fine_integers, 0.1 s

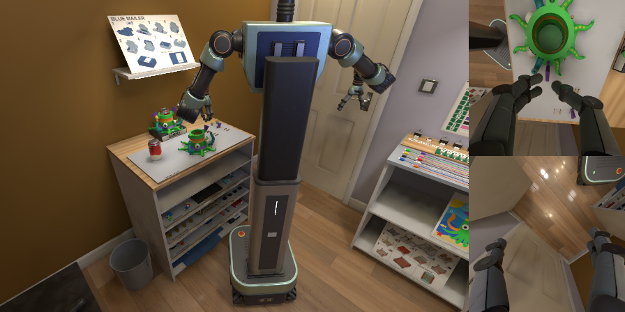R 425 -591 1078, 0 0 -100, 0 100 0, 126, tips 0 -75 146, 12 74 147, -12 74 147. L 371 334 1045, -4 -2 -100, 74 67 -4, 13, tips 0 16 145, 12 -15 147, -12 -15 147. Base. Camera -962 260 1625, 84 -6 -54, -7 -100 1
42505,-59086,107757,4,-31394,-29,12610,0,-7490,14558,1152,7365,14673,-1152,7365,14673,37095,33448,104458,-12657,-28501,570,1344,0,1593,14540,1152,-1452,14672,-1151,-1470,14659,0,0,0

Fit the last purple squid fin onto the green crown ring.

42231,-58872,107525,3,-31383,-45,12610,0,-7487,14559,1152,7360,14675,-1152,7360,14675,37088,33459,104461,-12656,-28501,560,1319,0,1561,14535,1152,-1464,14667,-1151,-1401,14653,14,-7,-1
